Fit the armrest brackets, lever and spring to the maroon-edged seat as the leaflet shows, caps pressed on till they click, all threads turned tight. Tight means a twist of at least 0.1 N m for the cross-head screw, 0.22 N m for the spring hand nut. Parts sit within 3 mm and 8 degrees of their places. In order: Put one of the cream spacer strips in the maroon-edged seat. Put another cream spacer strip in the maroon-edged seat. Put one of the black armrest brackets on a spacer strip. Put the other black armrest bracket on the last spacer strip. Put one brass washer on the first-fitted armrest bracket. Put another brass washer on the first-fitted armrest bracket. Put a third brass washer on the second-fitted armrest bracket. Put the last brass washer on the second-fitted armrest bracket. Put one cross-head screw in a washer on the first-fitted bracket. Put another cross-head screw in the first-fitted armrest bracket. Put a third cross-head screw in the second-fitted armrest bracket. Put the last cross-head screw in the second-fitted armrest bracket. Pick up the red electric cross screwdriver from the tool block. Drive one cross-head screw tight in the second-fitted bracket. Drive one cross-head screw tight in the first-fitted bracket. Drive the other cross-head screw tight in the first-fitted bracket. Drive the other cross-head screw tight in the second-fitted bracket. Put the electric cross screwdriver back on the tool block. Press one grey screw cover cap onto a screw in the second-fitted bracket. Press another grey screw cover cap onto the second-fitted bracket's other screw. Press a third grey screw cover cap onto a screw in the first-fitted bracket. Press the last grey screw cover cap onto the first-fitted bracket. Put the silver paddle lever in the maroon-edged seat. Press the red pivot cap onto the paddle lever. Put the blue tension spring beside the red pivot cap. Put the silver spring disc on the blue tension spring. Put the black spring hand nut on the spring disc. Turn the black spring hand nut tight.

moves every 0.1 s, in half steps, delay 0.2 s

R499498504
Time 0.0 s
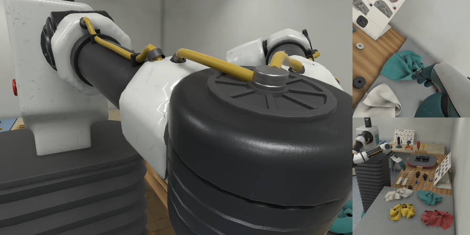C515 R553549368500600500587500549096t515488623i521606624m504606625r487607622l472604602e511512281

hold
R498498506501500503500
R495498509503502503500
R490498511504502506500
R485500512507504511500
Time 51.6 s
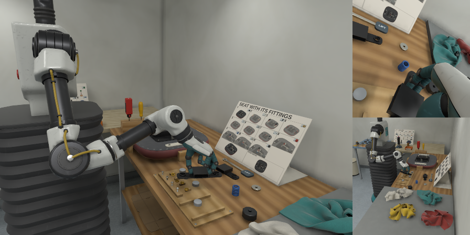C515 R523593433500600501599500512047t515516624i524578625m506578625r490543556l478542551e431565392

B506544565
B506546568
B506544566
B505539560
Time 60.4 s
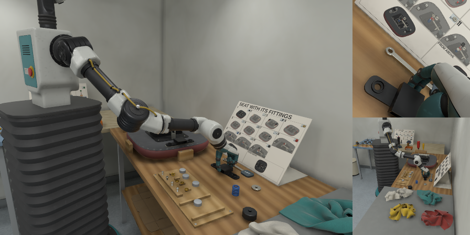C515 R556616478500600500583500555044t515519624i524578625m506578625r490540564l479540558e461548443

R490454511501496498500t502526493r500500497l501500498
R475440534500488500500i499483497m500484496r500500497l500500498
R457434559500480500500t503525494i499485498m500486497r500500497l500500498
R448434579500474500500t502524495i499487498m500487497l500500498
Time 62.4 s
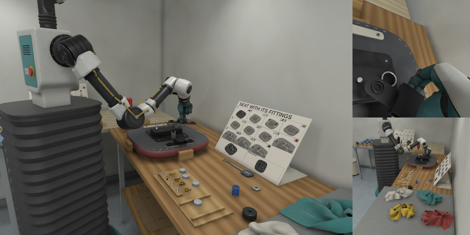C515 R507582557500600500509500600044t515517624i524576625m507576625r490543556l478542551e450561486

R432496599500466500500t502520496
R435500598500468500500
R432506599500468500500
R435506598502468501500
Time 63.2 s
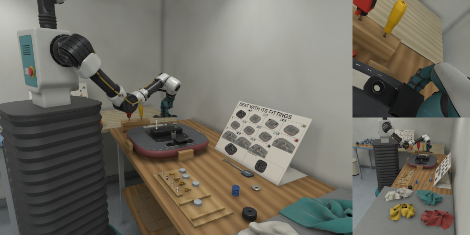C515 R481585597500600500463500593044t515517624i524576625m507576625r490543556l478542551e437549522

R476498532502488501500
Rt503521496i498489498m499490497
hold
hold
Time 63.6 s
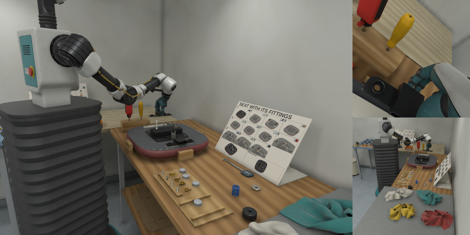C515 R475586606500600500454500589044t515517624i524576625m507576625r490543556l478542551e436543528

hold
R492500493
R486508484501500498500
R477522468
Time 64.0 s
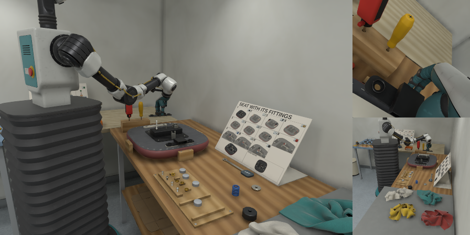C515 R475586605500600500454500589044t515517624i523576625m506576625r490543556l478542551e436544528

R471530458
R468534452498498499500
R471532458
R480526474
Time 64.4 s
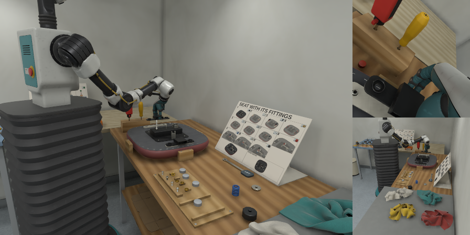C515 R470592598501600500454500589044t515517624i523576625m506576625r490543556l478542551e429553522

R489520490
R496508499
hold
hold
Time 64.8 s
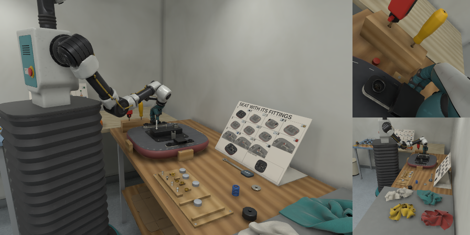C515 R468598594501600500453501588044t516517624i523576625m506576625r490543556l478542551e427556519

hold
Rt501522495
R496496499
R496498501
R497500501
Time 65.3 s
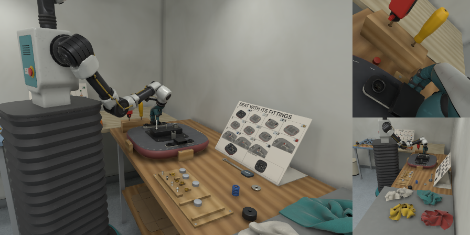C515 R468598594501600500453501588043t515518624i523576625m506576625r490543556l478542551e427556519

R497500503
R497500501
hold
R498498499t501521496
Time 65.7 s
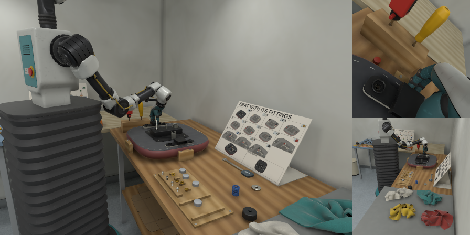C515 R468599594500600500453501588043t515518624i523576625m506576625r490543556l478542551e427556519

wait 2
R496500499t501510498i500494499m500495499
Rt501500500i500499500m500499500
Rt500498500i500502500m500502500
Rt500497500i500504500m500505500
Rt500492500i500509500m500510500r500499502l500499501
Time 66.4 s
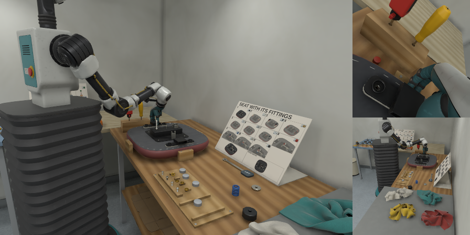C515 R468599594501600500453500589047t515515624i523577625m506577625r490543556l478542551e427556519

R498498499t500491500i500510500m500510500r500497503l500499504
Rt500494500i500505500m500505500r500498506l500499503
Rt500499500r500499504l501499505
R497492501i500499500m500499500l501499504
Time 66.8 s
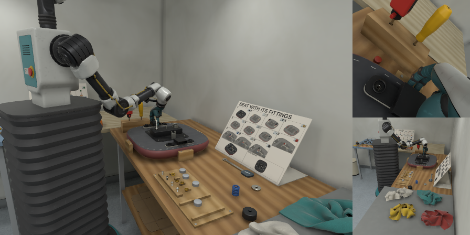C515 R468600594500600500453501588065t515507624i523587625m506587625r490540560l478540554e427556519

R498484499i500499500r500500502l501499504
R498476499r500500502l500500502
R496474499r500500502
R496478501r500500502l500500501
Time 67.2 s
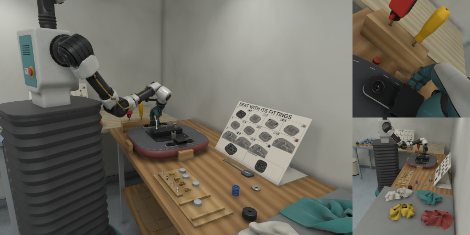C515 R468597594501600500453501588063t515508624i523586625m506586625r490540563l479539559e427556519

Rr500500502
hold
hold
hold
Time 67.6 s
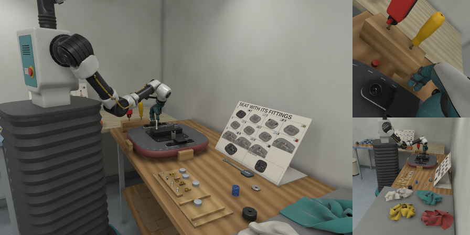C515 R468595594500600500453501588063t515508624i523586625m506586625r490540566l479539560e427556519

hold
Rt505502501i500503500m500500501
Rt529517500i501516498m500509501r500499507l500500501
Rt551541488i502539487m500528501r498507532l499500516
Rt549563469i503547477m499549490r494547553l493522540
Rt519571456i502535477m498548481r489591532l483565535
Rt491556462i501517485m498534479r491591498l482579507
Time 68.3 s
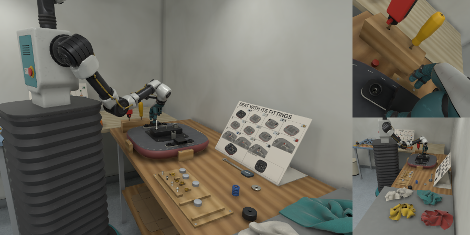C515 R468595594501600500453501589062t558535619i525616618m506607627r490542590l478538571e427556519

Ri500507492r500555478l487553488
Rt489511493i500502498m500505496l497515492
Rt496498505i501493508m500481513r503495503l499501499
Rt492489513i502485514m500424518r504447520l503477512
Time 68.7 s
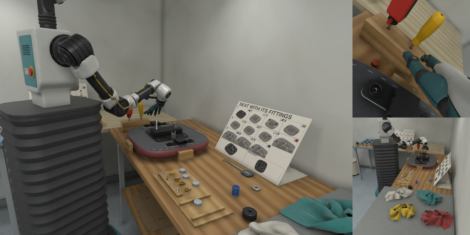C515 R468595594500600500453501588031t561601576i527642598m504651605r481640602l460616591e427556519

Rt484483517i502474519m501395481r507404496l512437504
Rt478482512i502481513m501421444r507413454l517426471
Rt483488506i501488507m501468448r506455442l512452452
Rt490494502i500492504l507486464
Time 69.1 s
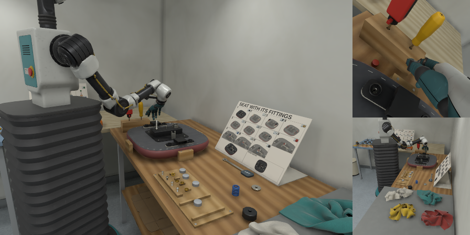C515 R468595594501600500453501588000t547588592i529621616m505553607r486560611l469567603e427556519

Rt497497500m500500493l503500488
Rt499498500m500501495r499501495l501501495
R501494492
R507488479l500500498
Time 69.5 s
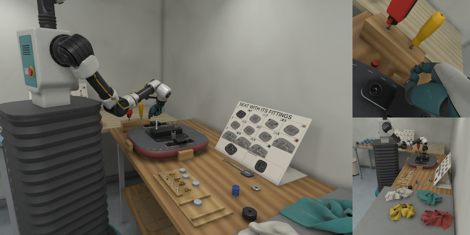C515 R468595594501600500453501588000t533579594i529611621m505540567r491537562l478537558e427556519

R519482458l500500499
R533480431
R543482409
R547484400
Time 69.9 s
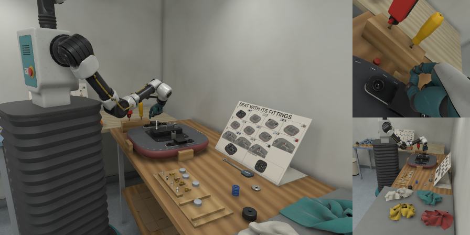C515 R471593588501600500453501588000t533578595i529610621m505540564r490538559l478538555e429559514

R547486398
R547488398
R547488398
R547488398
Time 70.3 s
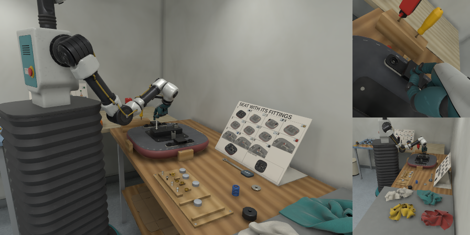C515 R481590568501600500453500589000t533578595i529610621m505540564r490538559l478538555e438564496

R549488399
R549488399
R547490400
R547492398502502501500
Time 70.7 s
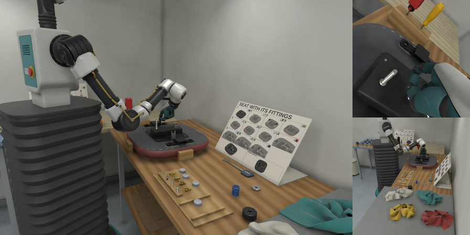C515 R491588547501600500453501588000t533578595i529610621m505540564r490538559l478538555e450563473

R548494396
R550498397
R549504399
R549512401
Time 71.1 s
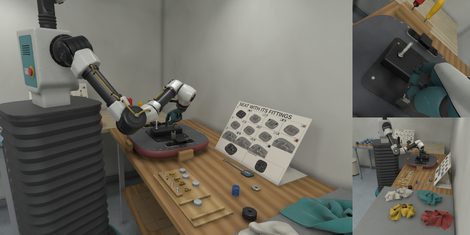C515 R501587526501600501454500589000t533578595i529610621m505540564r490538559l478538555e460551448

R547516400
R547518400
R546526402
R545542406
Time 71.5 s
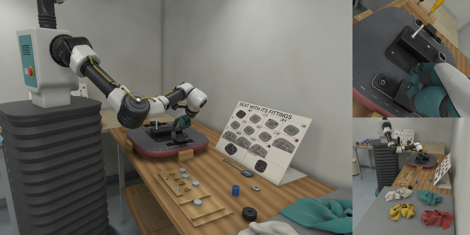C515 R511590505500600501454500589000t533578595i529610621m505540564r490538559l478538555e465537432

R541552415
R540556419
R533548433
R520534452497500501500
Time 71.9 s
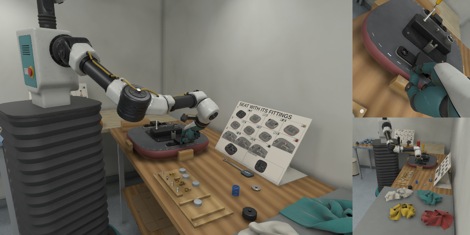C515 R521600486500600501454499589000t533578595i529610621m505540564r490538559l478538555e465535431

R509518474
R502506490
hold
hold
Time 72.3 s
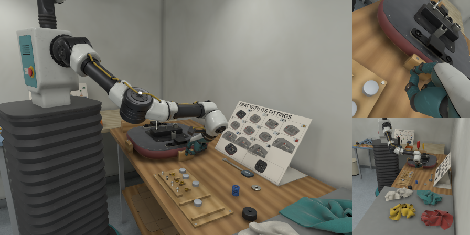C515 R525607477500600501454499589000t533578595i529610621m505540564r490538559l478538555e466537434

hold
B496497500
B489493500
B481488501
